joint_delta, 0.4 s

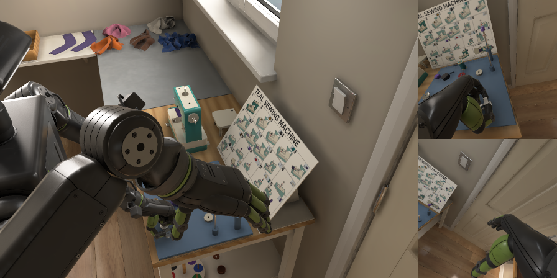R joints 8 118 33 111 -67 82 -146, 359 -336 510, 0 0 -100, 100 0 0, 96, tips 15 -12 123, 21 106 124, 4 106 125, -13 107 122, -28 104 102. L joints 27 26 -80 127 -8 -93 104, 319 1 36, 9 -33 -94, -96 -26 0, 4, tips 18 -33 106, 18 -60 108, 6 -43 65, -9 -40 58, -21 -40 52. Torso joints 422. Base. Camera 261 -632 930, 22 73 -64, 96 -30 -1

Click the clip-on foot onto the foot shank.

L499591588557546456544496t500495497i501509495m500499499r499499499l500499499 B500500500
